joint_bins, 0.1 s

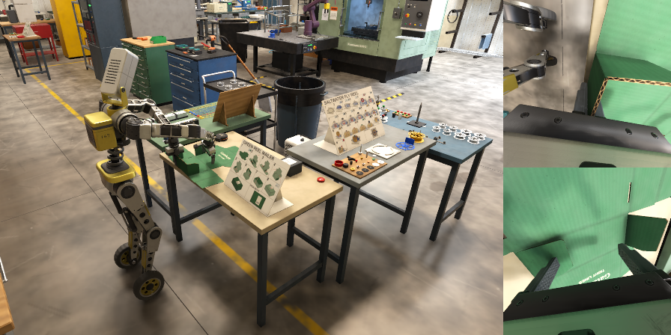R joints 81 23 -113 67 106 -38 38, 558 -72 48, 19 40 -90, 0 91 41, 110. L joints 77 17 -113 98 73 -62 -7, 364 17 20, 0 -7 -100, 100 -7 1, 3. Torso joints 468. Base. Camera -506 -1920 1120, 54 69 -48, 79 -61 0

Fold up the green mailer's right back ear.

132 132 128 132 128 125 129 255 128 128 128 128 128 128 128 0 128 128 128 128
